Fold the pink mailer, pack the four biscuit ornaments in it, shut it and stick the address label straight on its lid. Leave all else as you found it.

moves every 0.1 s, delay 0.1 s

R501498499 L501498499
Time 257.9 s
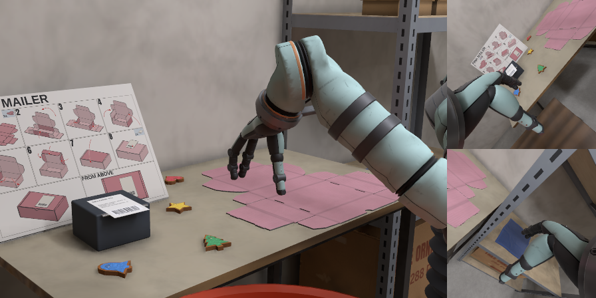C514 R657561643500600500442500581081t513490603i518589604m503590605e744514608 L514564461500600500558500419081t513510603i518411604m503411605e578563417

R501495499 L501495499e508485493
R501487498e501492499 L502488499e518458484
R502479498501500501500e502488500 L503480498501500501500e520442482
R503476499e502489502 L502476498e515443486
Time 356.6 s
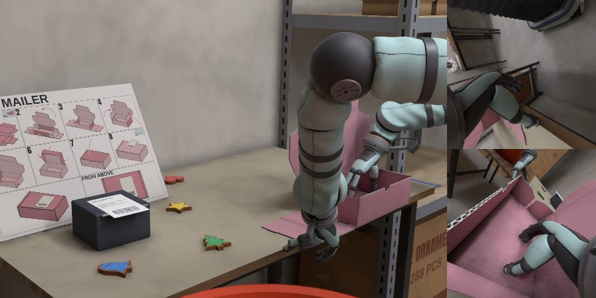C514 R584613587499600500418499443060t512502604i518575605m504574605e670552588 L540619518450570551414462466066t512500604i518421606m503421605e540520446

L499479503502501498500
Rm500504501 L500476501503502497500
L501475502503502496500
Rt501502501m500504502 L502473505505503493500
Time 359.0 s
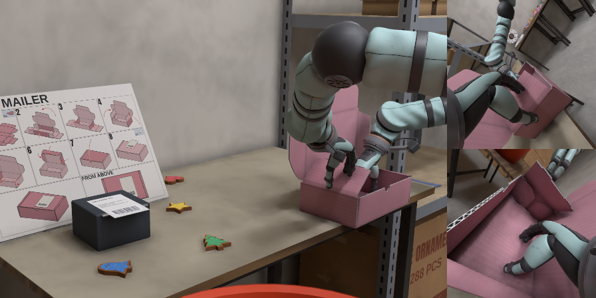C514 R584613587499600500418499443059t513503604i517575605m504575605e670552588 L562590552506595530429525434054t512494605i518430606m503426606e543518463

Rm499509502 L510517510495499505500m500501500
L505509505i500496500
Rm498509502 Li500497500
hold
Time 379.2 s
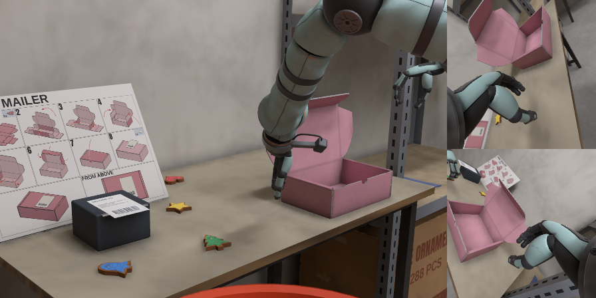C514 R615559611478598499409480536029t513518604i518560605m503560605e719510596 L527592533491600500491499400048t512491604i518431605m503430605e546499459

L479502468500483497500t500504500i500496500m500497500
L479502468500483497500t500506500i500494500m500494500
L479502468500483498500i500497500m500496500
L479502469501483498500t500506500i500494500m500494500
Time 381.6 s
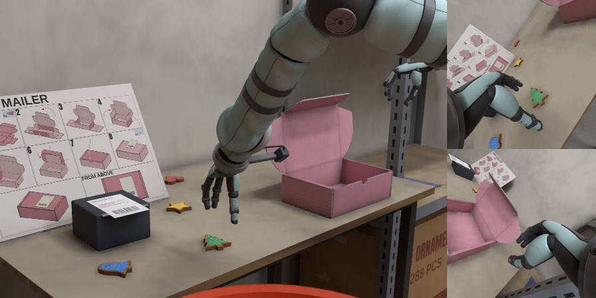C514 R610560623478598500409480537029t513518604i518560605m503560605e714510604 L499596515501600500547500412077t513506605i518416606m503416605e538499450

B516498497
hold
hold
hold
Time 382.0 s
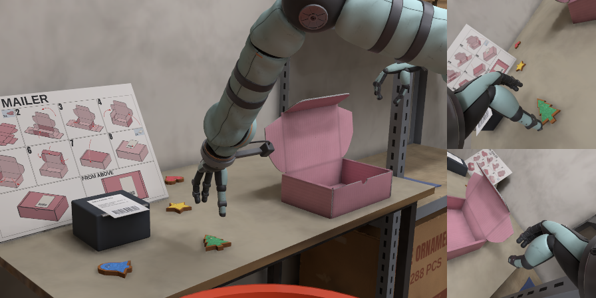C514 R607560630478598500410480538029t513518604i518560605m503560605e712509610 L495596522501600500547499412077t513506605i518416606m503416605e533498457

hold
hold
hold
hold
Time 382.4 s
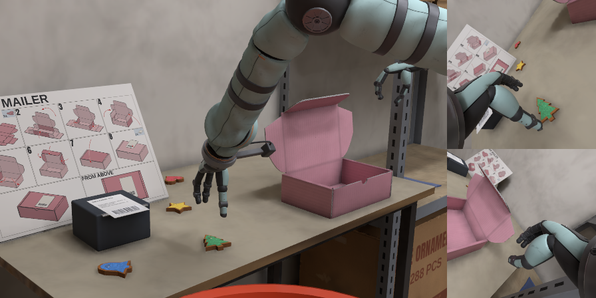C514 R607560629478598500410480538029t513518604i518560605m503560605e710510611 L495596522501600500547499412077t513506605i518416606m503416605e533499458

hold
hold
hold
L500499502
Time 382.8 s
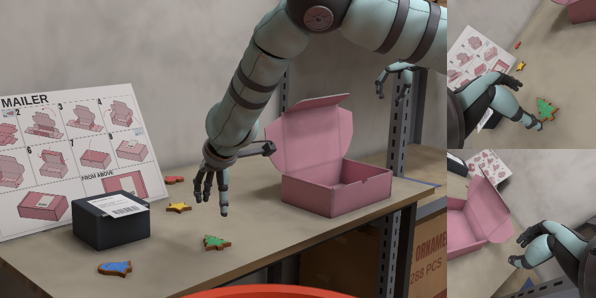C514 R608559628478597500410479538029t513518604i518560605m503560605e711509610 L496595521501600500547500412077t513506605i518416606m503416605e533499457

L501499504501501500500
L503498506504501500500
L504497509506501501500
L504497513507501502500
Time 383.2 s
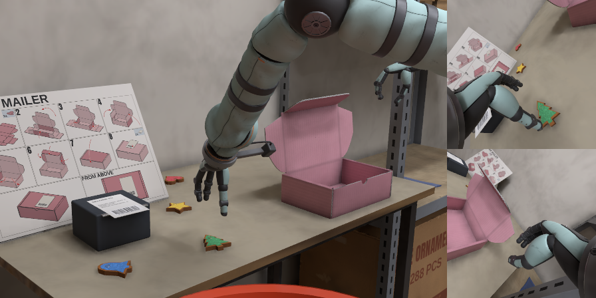C514 R607560629478598500410480538029t513518604i518560605m503560605e711509610 L496595524501600504546503411077t513506605i518416606m503416605e533500457

L503497515508501503500
L500496515509500504500e496513497
L497495514509499504500e496516492
L494496509507497505500e496516493
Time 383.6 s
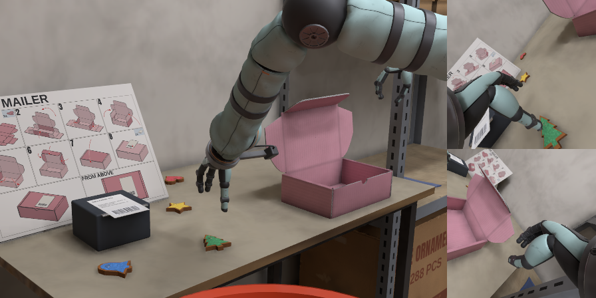C514 R607559629478598500410480538029t513518604i518560605m503560605e711509610 L496594531496599516545516412077t513506605i518416606m503416605e532503456

L492497504504495506500e497514493
L492498499501494505500e497515489
Re498501501 L492501494498494503500e498521484
L494502490496495502500e499520485
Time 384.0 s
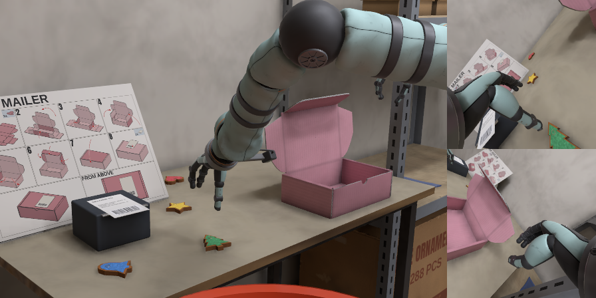C514 R607559628478598500410480538029t513518604i518560605m503560605e711510611 L492594532487597519550523417077t513506605i518416606m503416605e531510452

L497504486494497500500e500515487
L501504486493498498500e500512491
L505505486493500496500e501510490
L508504487493503495500e501509491
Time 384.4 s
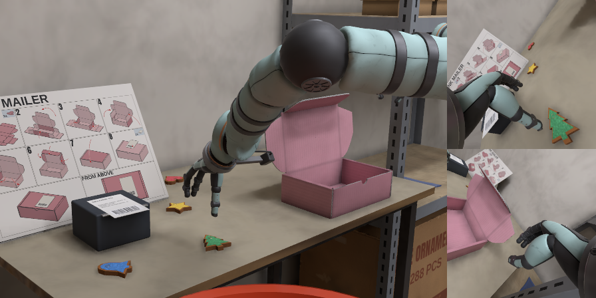C514 R607559628478598500410480538029t513518604i518560605m503560605e711509610 L490596527488599510554515417077t513506605i518416606m503416605e531516445

L509502489494504494500e501507493
L510500492496505494500e501506494
L510499494497505495500e501504495
L508499495498503497500e500504498
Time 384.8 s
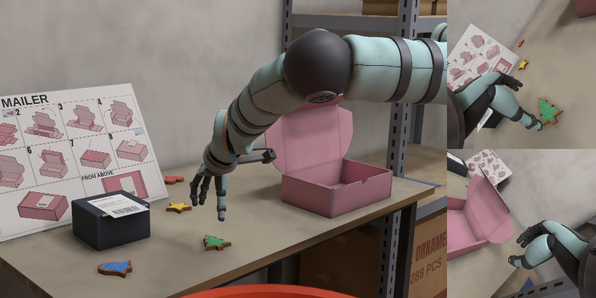C514 R607559628478598500410480538029t513518604i518560605m503560605e711509610 L495598522497600501549503413077t513506605i518416606m503416605e531519441

L505498497499502498500
hold
hold
hold
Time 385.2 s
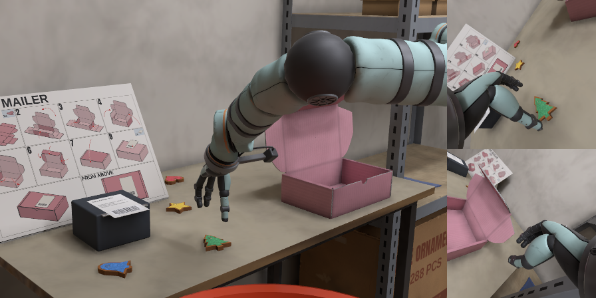C514 R607559628478598500410480538029t513518604i518560605m503560605e711509610 L496598521500600500547500412077t513506605i518416606m503416605e531520439

hold
L502498500
L502498501
hold
L501498500
hold
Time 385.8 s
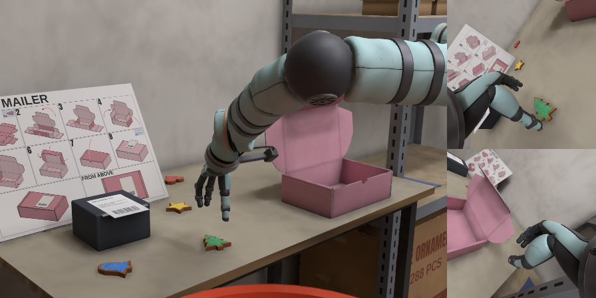C514 R607559628478598500410480538029t513518604i518560605m503560605e711509610 L496598521500600500547500412077t513506605i518416606m503416605e531520440

hold
L501512499t500502500i500499500m500498500
L501525499500501500500i500498500
L500528500
L500525499501501500500t500499500i500501500m500501500
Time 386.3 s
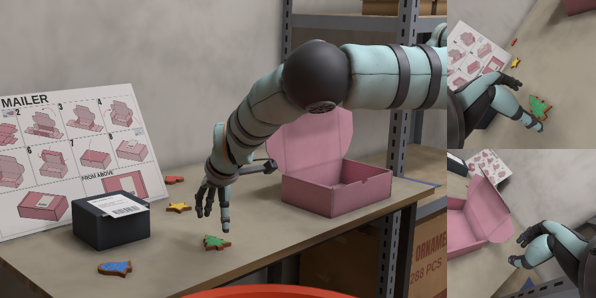C514 R607559628478598500410480538029t513518604i518560605m503560605e711509610 L496605521500600500546500411080t513507604i518414605m503414605e531523441

L501521499t500495501m500502500
L501516499t500499500m500501500
L501508499t500497501i500497499m500501500
Lt500501500i500497499
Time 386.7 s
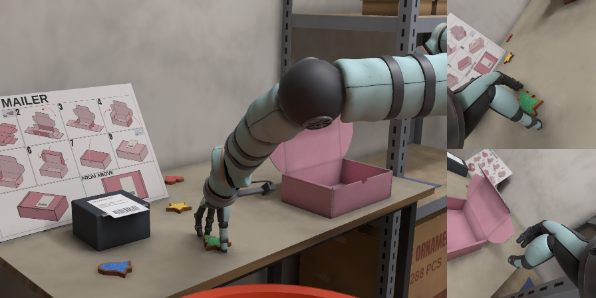C514 R607559628478598500410480538029t513518604i518560605m503560605e711509610 L496614521500600501546500411075t513505605i518419607m503416605e530529444

Li500500499
Lt500499499i500496498m500503500
Lt500493499i500502498m500509500
Lt500490500i500505499m500513501
